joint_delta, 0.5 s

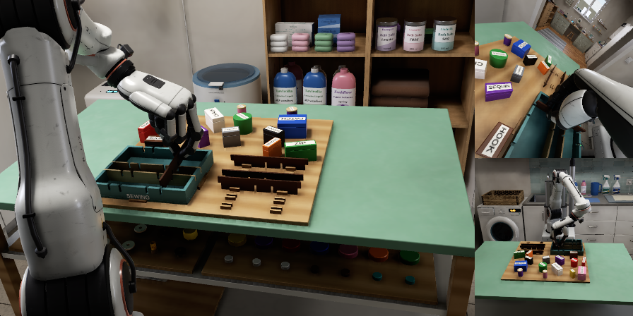R joints -24 16 99 -70 102 93, 568 57 71, 2 -8 -100, -1 -100 8, 0, tips 21 54 176, 33 74 178, 8 75 177, -15 61 79, -31 59 72. Torso joints 412. Base. Camera -332 -343 559, 84 26 -47, 25 -97 -8

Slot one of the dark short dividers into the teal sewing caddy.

R501505512508480519500t502516495i499492497m500493496r500501500l501499500 B500500500
